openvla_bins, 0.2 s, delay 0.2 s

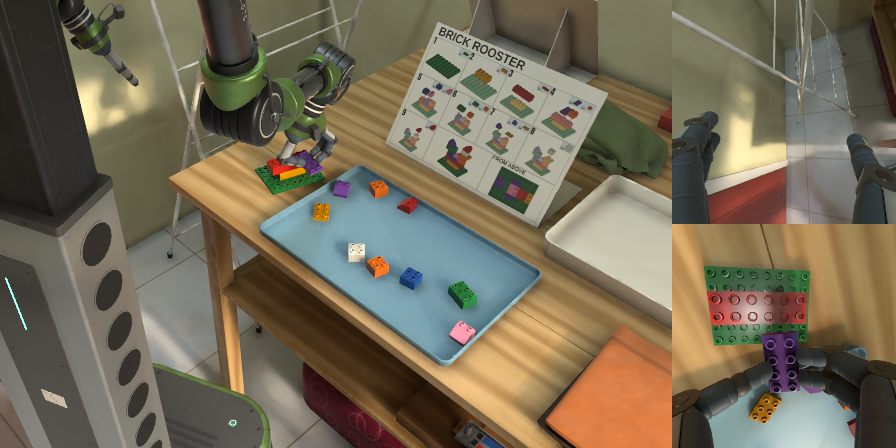R -58 -132 1486, 4 62 78, 82 -47 33, 21, tips 0 -19 129, 12 19 131, -12 19 131. L -491 -379 1545, 12 13 98, 56 81 -18, 126, tips 0 75 145, 12 -74 147, -12 -74 147. Base. Camera 951, 4 -75 -66

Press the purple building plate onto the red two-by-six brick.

118 125 135 124 129 130 12 128 128 128 128 128 128 128 128 128 128 128 128 128 128 128 255 128 128 128 128 128 128 128 128 128 128 128 128
